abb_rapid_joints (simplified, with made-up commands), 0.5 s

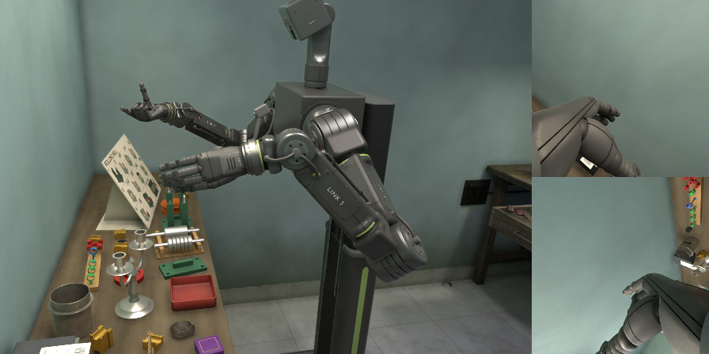R joints 13 47 -2 120 -80 20 -34, 541 -229 467, 50 37 78, 55 56 -62, 61, tips 13 -11 103, 13 89 104, 5 37 63, -8 34 55, -18 33 50. L joints -19 50 54 138 71 -60 85, 421 360 444, 63 -71 -31, -75 -67 1, 81, tips 13 10 103, 18 -89 104, 3 -89 105, -11 -90 102, -24 -88 86. Torso joints 801. Base. Camera 460 1123 689, -23 -92 -33, -97 23 5
T_ROB_R: MoveAbsJ [12.7,47.0,-2.4,119.9,-80.4,19.9,-33.6], v10, fine, tool0;
T_ROB_R: g_MoveTo 60.8;
T_ROB_R: Set_thumb [12.7,-10.6,103.2];
T_ROB_R: Set_index [12.9,88.8,103.9];
T_ROB_R: Set_middle [4.9,36.8,62.7];
T_ROB_R: Set_ring [-8.2,33.7,55.4];
T_ROB_R: Set_little [-18.0,32.8,49.9];
T_ROB_L: MoveAbsJ [-19.4,49.6,53.9,137.9,71.1,-60.3,85.5], v10, fine, tool0;
T_ROB_L: g_MoveTo 80.6;
T_ROB_L: Set_thumb [12.6,10.3,103.3];
T_ROB_L: Set_index [17.8,-89.0,104.3];
T_ROB_L: Set_middle [3.3,-89.5,105.3];
T_ROB_L: Set_ring [-10.6,-90.1,102.1];
T_ROB_L: Set_little [-23.7,-87.9,85.8];
Set_torso [801.0];
Set_base [0.0,0.0,0.0];

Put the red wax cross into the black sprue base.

T_ROB_R: MoveAbsJ [29.7,32.5,-33.5,101.1,-26.4,-12.9,15.6], v400, fine, tool0;
T_ROB_R: g_MoveTo 60.7;
T_ROB_R: Set_thumb [12.5,-10.3,103.3];
T_ROB_R: Set_index [13.5,89.0,104.3];
T_ROB_R: Set_middle [4.9,36.8,62.6];
T_ROB_R: Set_ring [-8.2,33.7,55.3];
T_ROB_R: Set_little [-17.8,32.7,50.4];
T_ROB_L: MoveAbsJ [-19.4,49.6,54.1,137.9,71.3,-60.5,85.5], v10, fine, tool0;
Set_torso [800.1];
Set_base [-0.1,0.0,0.0];
